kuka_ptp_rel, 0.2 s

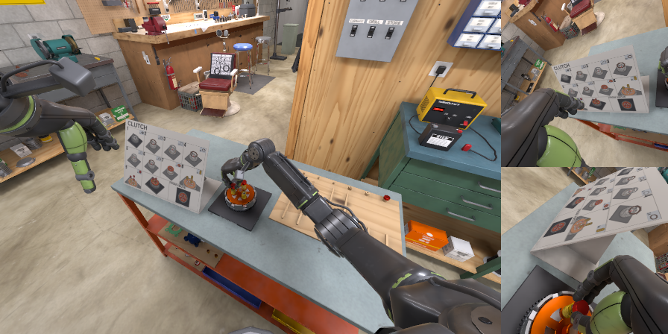R joints 47 12 -33 74 46 -73 -20, 593 -60 121, 1 1 -100, 66 75 1, 13, tips 15 31 124, 24 57 126, 6 63 125, -10 43 56, -22 41 51. L joints 103 53 -66 122 81 -101 65, 424 194 426, 0 -1 -100, -100 0 0, 96, tips 15 12 123, 21 -106 124, 4 -106 125, -13 -107 122, -28 -104 102. Torso joints 462. Base. Camera 105 -17 657, 72 -17 -67, -22 -97 0

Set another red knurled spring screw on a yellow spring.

R: PTP_REL {A1 -0.34, A2 -0.03, A3 -0.05, A4 -0.33, A5 -0.07, A6 0.53, A7 -0.31}
R: GRIP(0.4)
